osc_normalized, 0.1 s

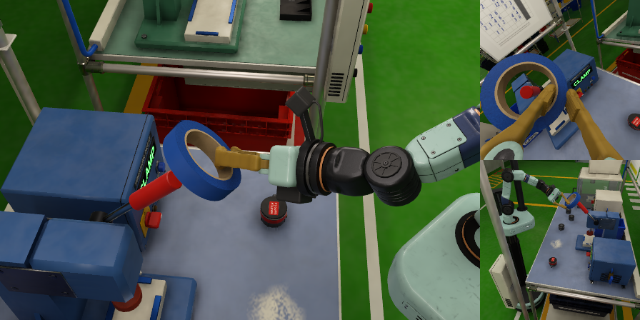R 348 294 395, 85 34 -40, 2 -78 -63, 15. Camera 15 542 903, 50 -39 -78, -63 -78 -1

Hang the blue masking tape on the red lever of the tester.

[-0.001, 0.009, 0.002, 0.000, 0.000, 0.000, 0.99]
